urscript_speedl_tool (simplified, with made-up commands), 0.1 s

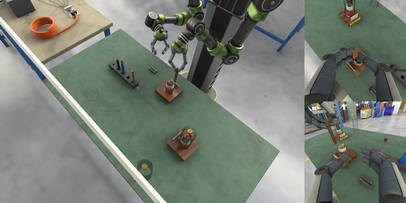R 65 857 864, -9 28 -96, -100 0 9, 29, tips 0 -24 146, 12 23 147, -12 23 147. L 161 811 688, -3 76 -65, -100 0 5, 4, tips 0 11 144, 12 -8 146, -12 -12 146. Base. Camera 1039, 2 86 51, 100 -3 0

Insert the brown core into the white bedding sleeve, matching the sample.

right: speedl(in_tool([0.000, 0.000, 0.000, 0.00, 0.00, 0.00]), a=5)
right: rq_move(196)
right: set_thumb([0.000, 0.000, 0.000])
right: set_index([0.000, 0.000, 0.000])
right: set_middle([0.000, 0.000, 0.000])
left: speedl(in_tool([-0.015, 0.000, 0.016, 0.03, -0.03, -0.06]), a=5)
left: rq_move(255)
left: set_thumb([0.000, 0.000, 0.000])
left: set_index([0.000, 0.000, 0.000])
left: set_middle([0.000, 0.000, 0.000])
set_base([0.000, 0.000, 0.00])
